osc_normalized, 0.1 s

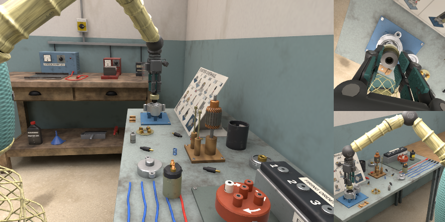R 822 -34 164, 1 -1 -100, -20 -98 0, 34. Base. Camera 242 -1065 392, 52 81 -29, 85 -53 3

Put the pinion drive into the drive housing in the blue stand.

[-0.001, 0.001, -0.054, 0.000, 0.000, 0.000, 0.57, 0.000, 0.000, 0.000]
